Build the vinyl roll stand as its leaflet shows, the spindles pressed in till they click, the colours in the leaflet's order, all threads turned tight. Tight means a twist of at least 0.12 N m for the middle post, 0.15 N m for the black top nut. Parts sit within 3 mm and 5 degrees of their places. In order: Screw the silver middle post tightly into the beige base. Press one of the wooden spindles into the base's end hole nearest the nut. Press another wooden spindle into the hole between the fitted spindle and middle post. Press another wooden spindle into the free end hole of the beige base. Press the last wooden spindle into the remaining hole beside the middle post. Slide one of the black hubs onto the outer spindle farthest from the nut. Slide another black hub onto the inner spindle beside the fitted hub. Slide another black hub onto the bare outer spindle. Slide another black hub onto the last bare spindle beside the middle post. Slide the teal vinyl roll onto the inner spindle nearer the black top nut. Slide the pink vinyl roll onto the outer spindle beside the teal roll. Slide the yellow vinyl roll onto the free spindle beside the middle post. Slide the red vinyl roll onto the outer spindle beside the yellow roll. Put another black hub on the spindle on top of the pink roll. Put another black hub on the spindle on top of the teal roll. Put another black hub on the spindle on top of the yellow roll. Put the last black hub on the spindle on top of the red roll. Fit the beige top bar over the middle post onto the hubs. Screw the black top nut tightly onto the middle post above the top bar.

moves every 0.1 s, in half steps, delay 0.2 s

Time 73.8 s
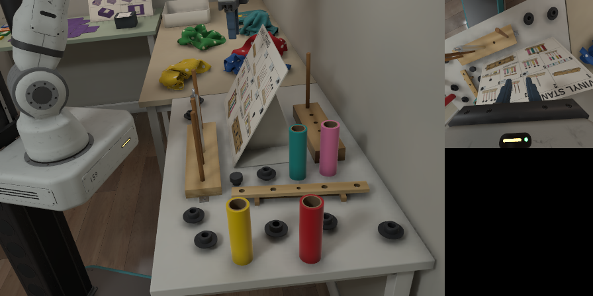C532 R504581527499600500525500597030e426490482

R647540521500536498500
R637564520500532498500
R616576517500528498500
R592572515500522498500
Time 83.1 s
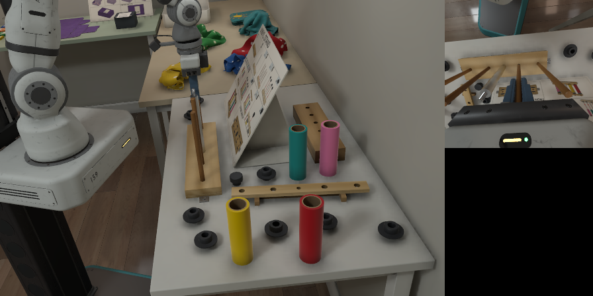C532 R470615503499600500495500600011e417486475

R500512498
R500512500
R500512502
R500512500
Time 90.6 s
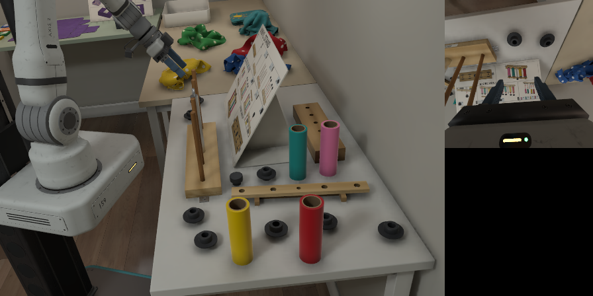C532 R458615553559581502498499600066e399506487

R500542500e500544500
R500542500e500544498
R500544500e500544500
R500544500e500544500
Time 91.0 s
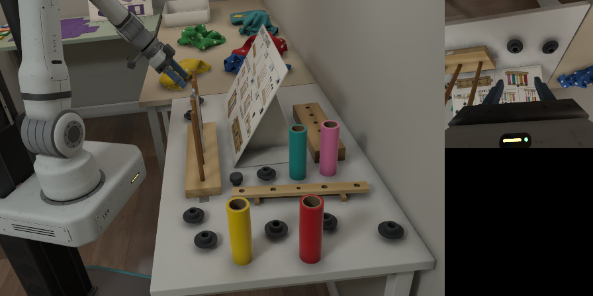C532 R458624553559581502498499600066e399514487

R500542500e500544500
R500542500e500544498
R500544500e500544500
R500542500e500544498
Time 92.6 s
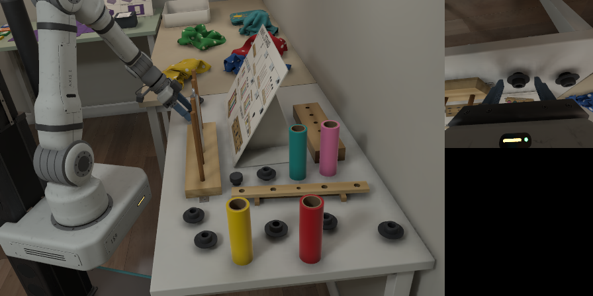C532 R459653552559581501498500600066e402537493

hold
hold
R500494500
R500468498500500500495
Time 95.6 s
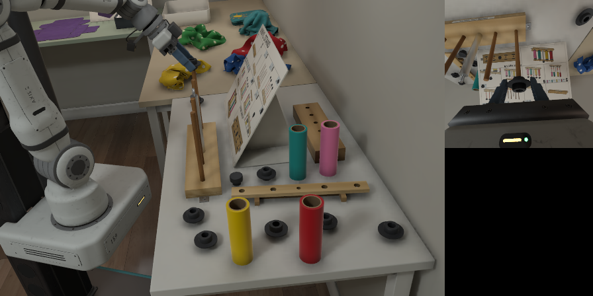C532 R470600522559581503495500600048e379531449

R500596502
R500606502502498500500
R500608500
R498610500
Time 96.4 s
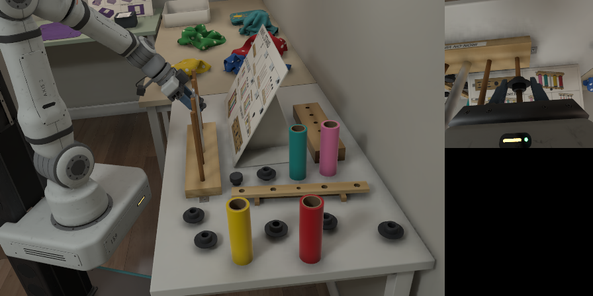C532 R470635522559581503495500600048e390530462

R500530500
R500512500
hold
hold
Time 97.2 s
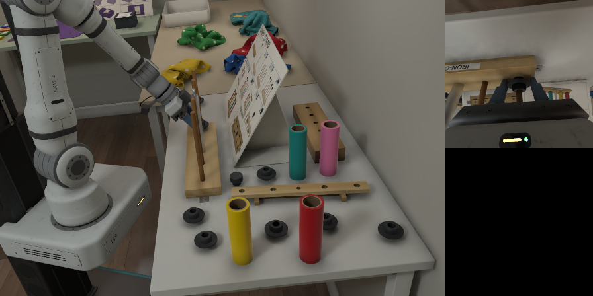C532 R470648522559581503495500600053e397531471

R496496498
R482470498
R462444500500500500506
R447430509
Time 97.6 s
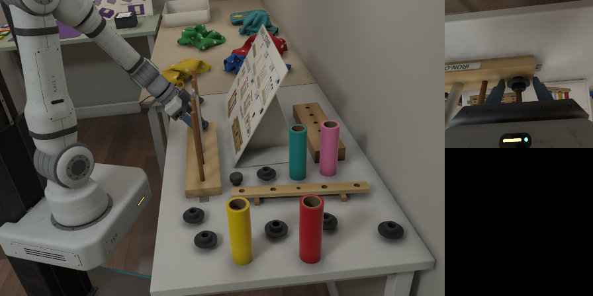C532 R469648522559581503495500600060e397531471

R444440524
R448470561500502502500
R456504599
R469526632498502500500
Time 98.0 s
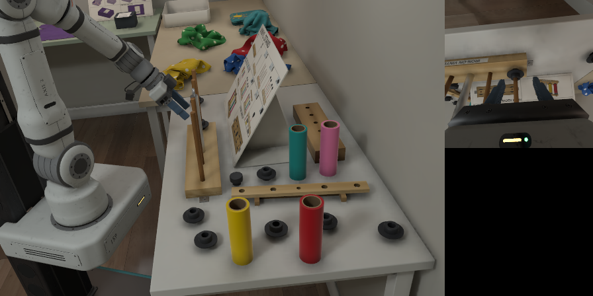C532 R459635525559581503495500600060e388530460

R484530644500502500500
R505526648
R524524644500502500500
R539518627500502500500
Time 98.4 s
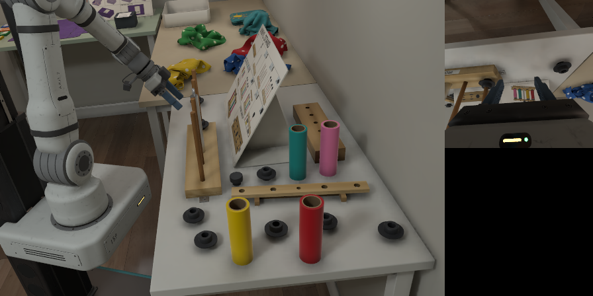C532 R453639550559581502497500600066e395532478

R543514604
R537506573502502500500
R529504547
R519502528
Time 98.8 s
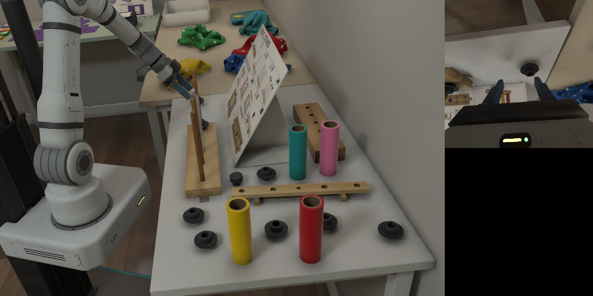C532 R459643574558581500498501600066e401539501

R512502515
R507500507
hold
hold
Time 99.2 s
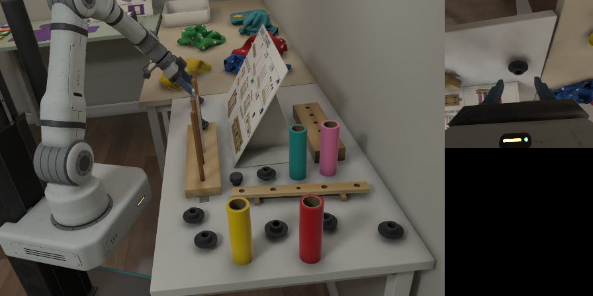C532 R463644580559581500499500600066e404543507

hold
R500526500
R500552500
R502562500
R502546498502500500479
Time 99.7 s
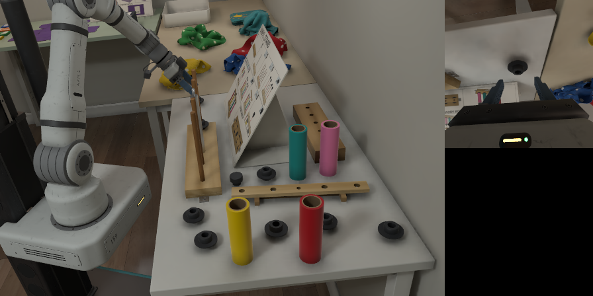C532 R463645580559581501499500600066e404543508

R500524498
hold
hold
hold
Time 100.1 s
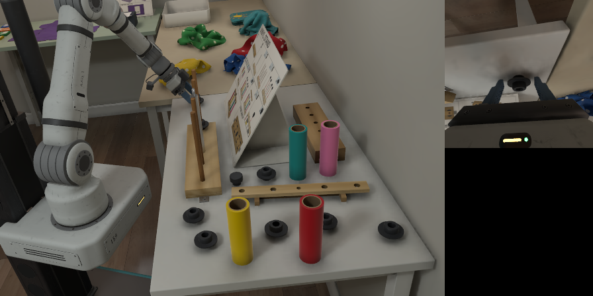C532 R463655580559581501499499600063e406546512

hold
R500494500
R502468496500500500494
R503438486
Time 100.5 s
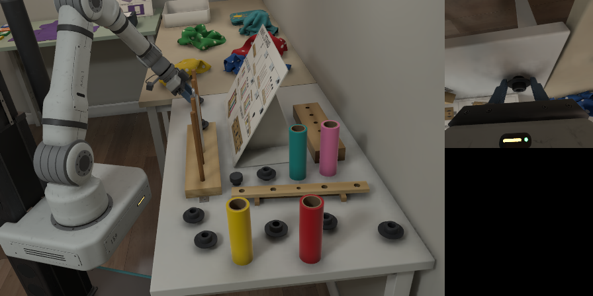C532 R463655580559581501499499600049e406546512

R504408455500504500500
R507394425498508500500
R509386405500510500500
R508386399500512500500
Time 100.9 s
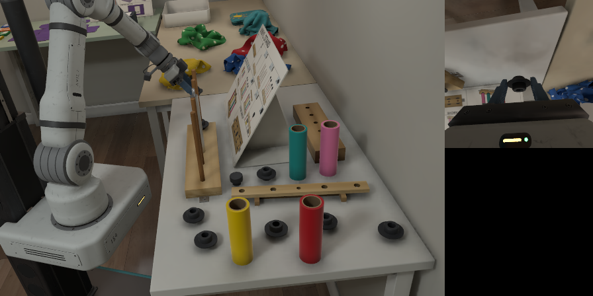C532 R464641574559581501500499600049e404542505

R508386397498512500500
R510386397498512500500
R510386397498512500500
R510388395500512500500
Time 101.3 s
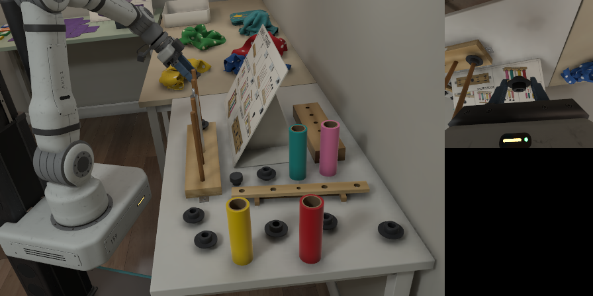C532 R466618554558581496507499600049e398533482

R509394389498512500500
R510404380498512498500
R511426370498514498500
R513454364500514500500
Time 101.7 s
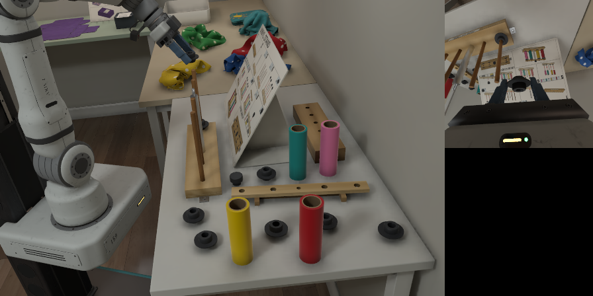C532 R468597533558581492515499599049e389530461

R512494378498512500500
R509524405498508500500
R507540445
R503540474
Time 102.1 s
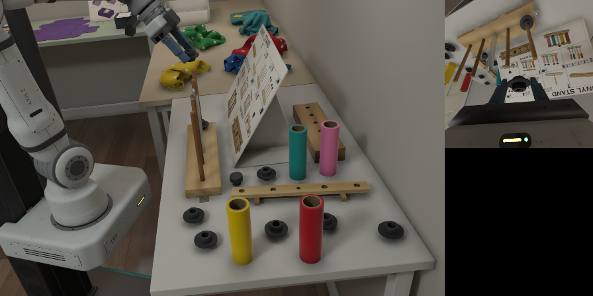C532 R470590508557581487523499597049e377531447

R501530492500502500500
R500518498
R500508500
hold
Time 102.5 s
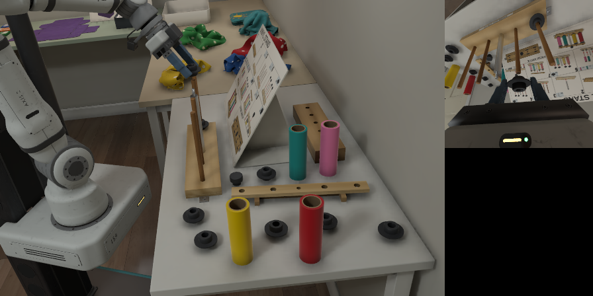C532 R471597503557581486524500597049e374532445

hold
hold
R500504500
R500516502
R498526502
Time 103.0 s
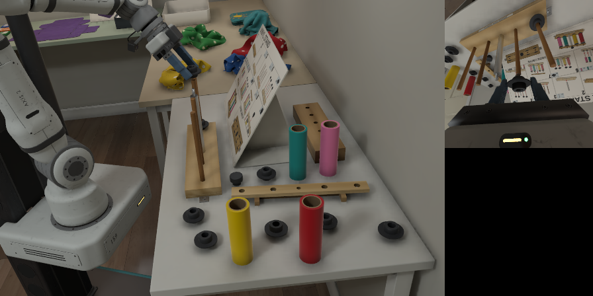C532 R471598503557581486524500597049e374532445

R498532502
R500548500
R500574500
R500596500
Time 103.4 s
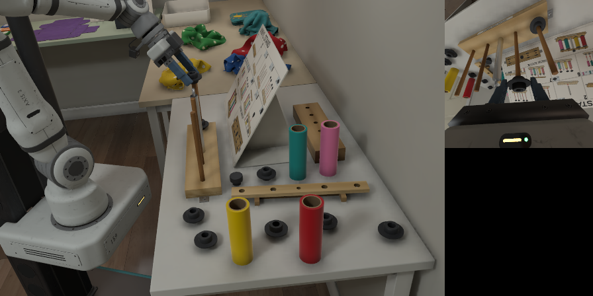C532 R471603503557581486524500597049e375532446

R500604500
R500606502
R500606500
R498602502
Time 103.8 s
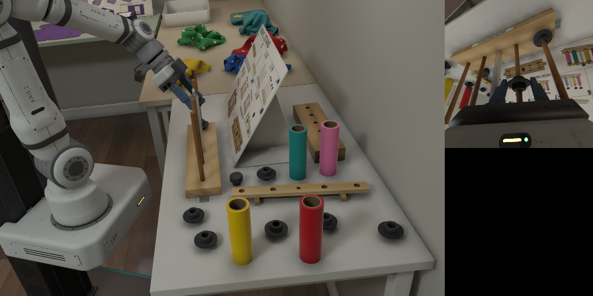C532 R471622503557581486524500597049e379531451

R500596502
R498578502
R500554502
R498530502
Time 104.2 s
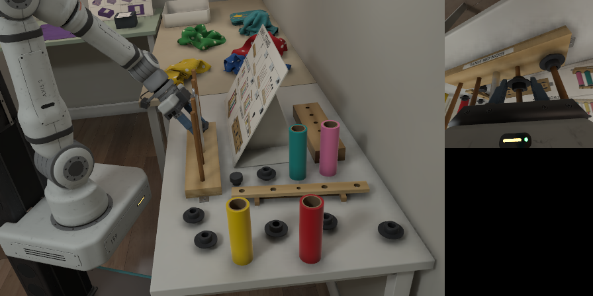C532 R471642503557581486525500597049e390530462

R500512502
hold
hold
R500500500500500500500
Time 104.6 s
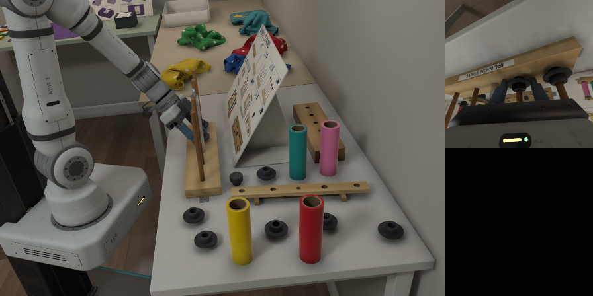C532 R470648503557581486525500597049e395530467

hold
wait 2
R500500500500500500511
hold
hold
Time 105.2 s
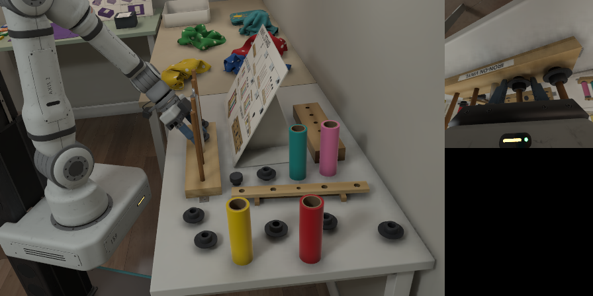C532 R470648503557581486525500597049e395530467

hold
R492486503
R473456509
R457418510500500502506
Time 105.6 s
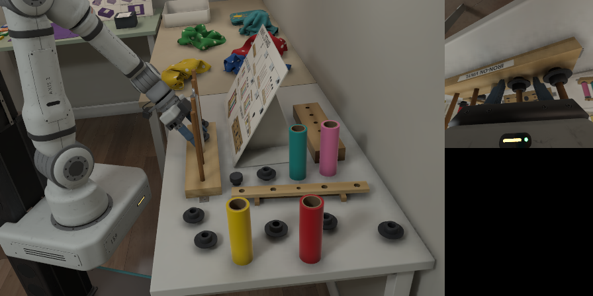C532 R470648503557581486525500597060e395530467

R450386505503502506500
R457366496503502514500
R473352487506504521500
R487348475507504527500
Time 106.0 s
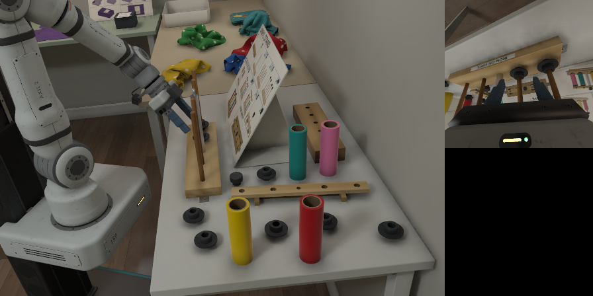C532 R464634504556582486525500597063e384530455

R502350460507504529500
R518368440507498525500
R542404413504490518500
R564452393501484510500
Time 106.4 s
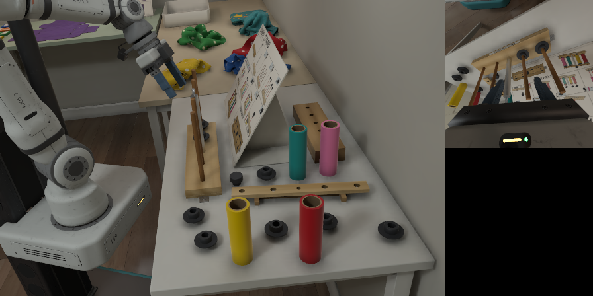C532 R460605500541590489527500596066e370533443

R580500379498478500500
R588534377497476494500
R590552374497474490500
R590558376497474488500
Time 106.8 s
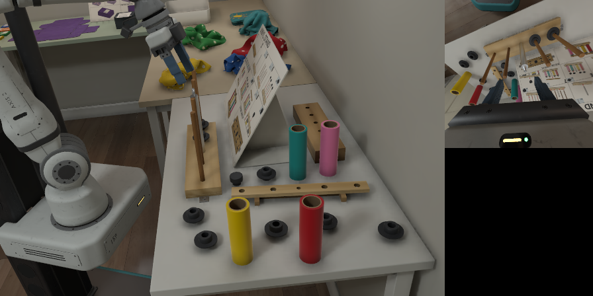C532 R471593481534594495517499599066e364533451

R586558379497474486500
R573560386497474488500
R552562396497474488500
R531564410499474488500
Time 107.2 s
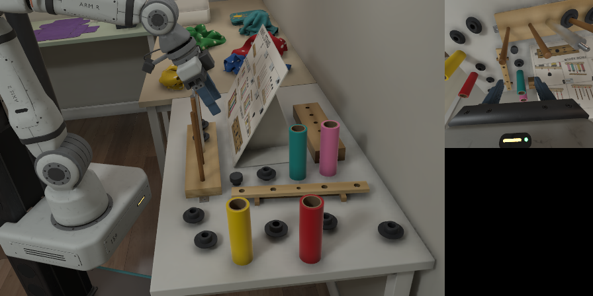C532 R489603457541591502498499600066e374531461

R507564425499474488500
R484564437501474490500
R463566449501474492500
R448566459501472492500
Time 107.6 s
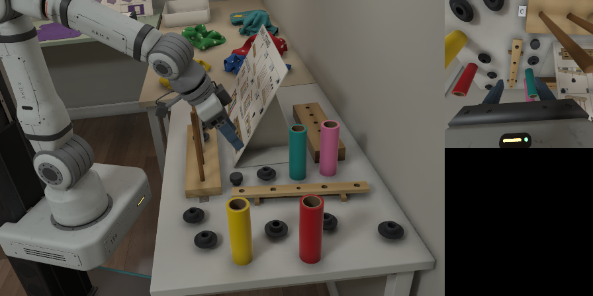C532 R497616440547588510480500598066e387530461

R430570467501472492500
R419570474501472492500
R413568479501472492500
R422558484501474494500
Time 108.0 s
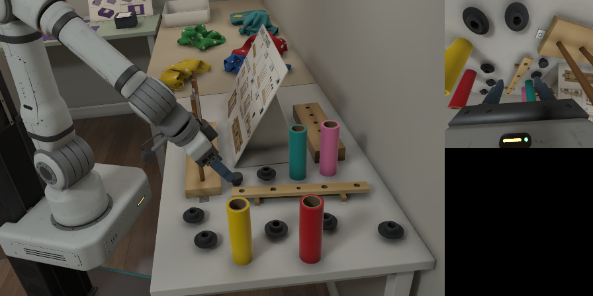C532 R487629431550584521462499592066e390530459

R440544488502480496500
R461530492502488498500
R480518496500492500500
R488510497500496500500
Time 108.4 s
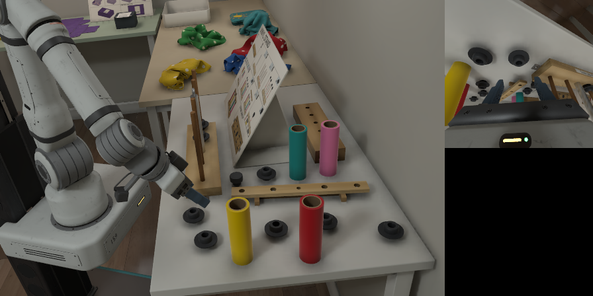C532 R472641427550581531447500585066e393530456

hold
hold
hold
R504526500
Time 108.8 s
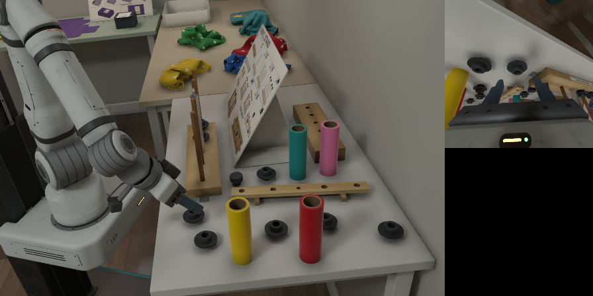C532 R469643426549581533444500583066e394530454

R504552498
R504560498500500502500
R502544498500500502479
R500524500
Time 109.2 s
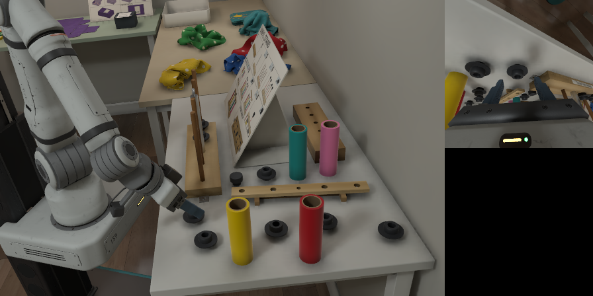C532 R469648426549581533444500583066e397531451

hold
hold
hold
hold
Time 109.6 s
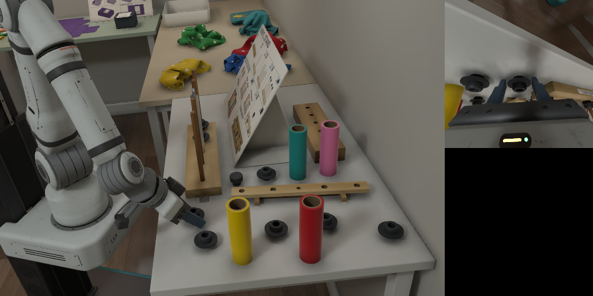C532 R469654426548581533444499583050e402532446

R500494500500500500494
R500464502500498500500
R501426506500496500500
R500384516500488498500
R503358526500480500500
